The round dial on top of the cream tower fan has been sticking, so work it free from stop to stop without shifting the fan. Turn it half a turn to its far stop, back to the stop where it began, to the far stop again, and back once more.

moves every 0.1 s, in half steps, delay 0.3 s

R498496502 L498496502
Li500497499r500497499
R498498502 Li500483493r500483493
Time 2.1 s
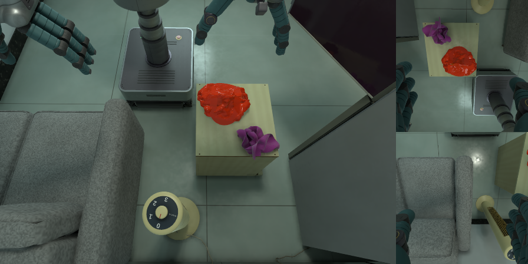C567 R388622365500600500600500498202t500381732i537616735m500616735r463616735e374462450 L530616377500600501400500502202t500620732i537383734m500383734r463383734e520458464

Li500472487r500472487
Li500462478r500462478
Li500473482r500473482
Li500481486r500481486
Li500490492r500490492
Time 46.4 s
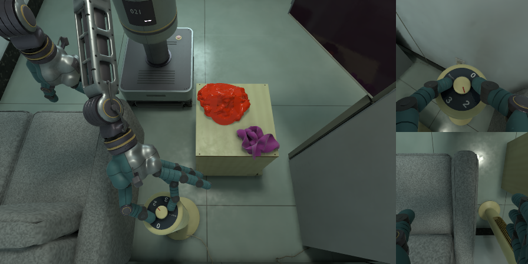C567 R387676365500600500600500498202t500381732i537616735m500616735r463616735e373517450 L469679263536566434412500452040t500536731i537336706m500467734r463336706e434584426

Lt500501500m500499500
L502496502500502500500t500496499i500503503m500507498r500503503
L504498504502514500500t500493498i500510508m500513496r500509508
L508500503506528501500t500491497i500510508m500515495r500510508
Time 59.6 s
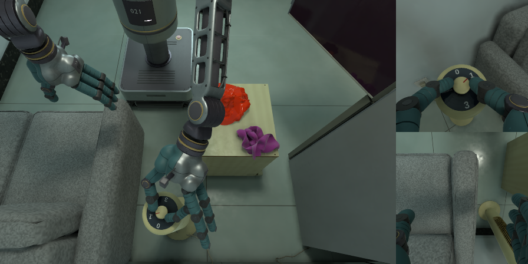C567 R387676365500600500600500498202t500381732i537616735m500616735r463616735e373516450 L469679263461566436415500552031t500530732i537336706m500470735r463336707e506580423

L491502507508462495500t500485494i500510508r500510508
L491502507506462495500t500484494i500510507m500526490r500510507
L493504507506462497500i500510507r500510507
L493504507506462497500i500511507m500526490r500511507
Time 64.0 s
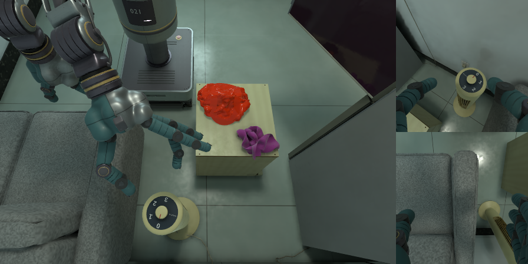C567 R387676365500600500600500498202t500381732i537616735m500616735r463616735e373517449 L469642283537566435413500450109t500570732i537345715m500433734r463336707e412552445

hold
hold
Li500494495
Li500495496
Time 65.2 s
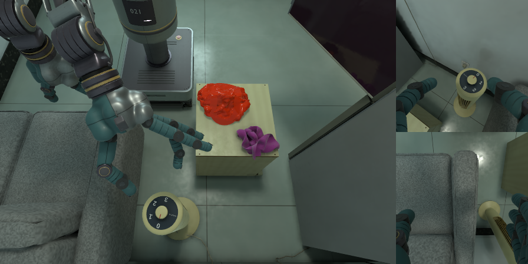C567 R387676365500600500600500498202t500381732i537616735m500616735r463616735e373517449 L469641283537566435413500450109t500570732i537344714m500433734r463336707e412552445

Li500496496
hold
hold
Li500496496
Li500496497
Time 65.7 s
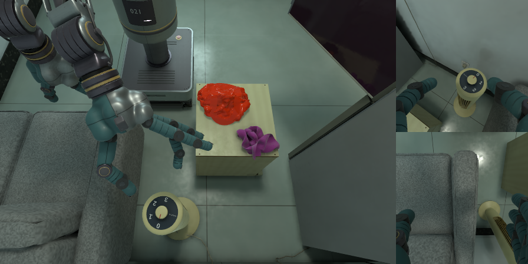C567 R387676365500600500600500498202t500381732i537616735m500616735r463616735e373517449 L469641283537566435413500450109t500570732i537342712m500433734r463336707e412552445

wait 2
Li500494494
Li500494494
Li500494494
Li500496496
Li500496497
Li500492493
hold
Li500494494
Li500495496
Li500495496
Li500494494
Li500498497
done
